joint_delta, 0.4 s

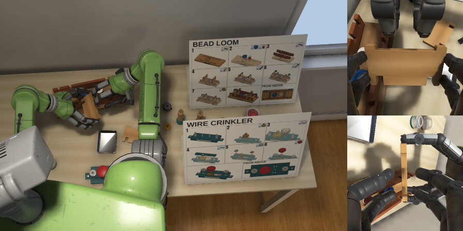R joints 4 -3 61 43 110 -146 -35, 491 -46 167, -20 74 -64, -16 62 77, 28, tips 19 -22 146, 18 22 146, -18 22 147, -18 -22 146. L joints -5 -21 52 80 76 -115 67, 477 7 130, 16 -62 -77, -97 -26 1, 106, tips 18 61 148, 18 -61 148, -18 -61 148, -18 62 148. Torso joints 745. Base. Camera -103 -269 1469, 37 -2 -93, -6 -100 0

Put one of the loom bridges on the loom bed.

R472498459527455553465500t500501500i500500500m500500500r500500500 L500500500500500500500485t500481501i500529501m500528501r500471502 B500500500
